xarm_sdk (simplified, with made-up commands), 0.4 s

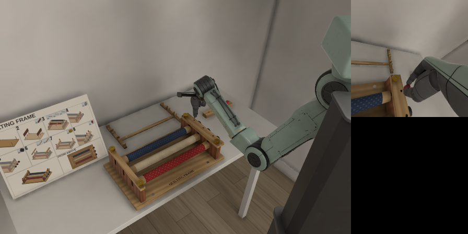R 550 357 975, 0 0 -100, 100 0 0, 1, tips 19 43 148, 21 72 150, 8 54 75, -13 52 68. Base. Camera -599 397 1871, 77 4 -63, 8 -100 4
arm.set_servo_cartesian([549.5, 356.5, 975.1, 179.8, -0.2, 90.3])
arm.set_gripper_position(5)
arm.move_thumb(19.3, 43.2, 148.2)
arm.move_index(21.1, 72.2, 150.0)
arm.move_middle(8.3, 53.9, 75.5)
arm.move_ring(-13.4, 51.6, 67.7)
base.move(0.0, 0.0, 0.0)

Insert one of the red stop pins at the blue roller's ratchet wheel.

arm.set_servo_cartesian([547.7, 357.5, 971.2, 179.6, -1.0, 90.3])
arm.set_gripper_position(3)
arm.move_thumb(21.2, 56.6, 143.6)
arm.move_index(23.3, 58.2, 145.6)
arm.move_middle(8.3, 53.9, 75.4)
arm.move_ring(-13.4, 50.7, 68.2)
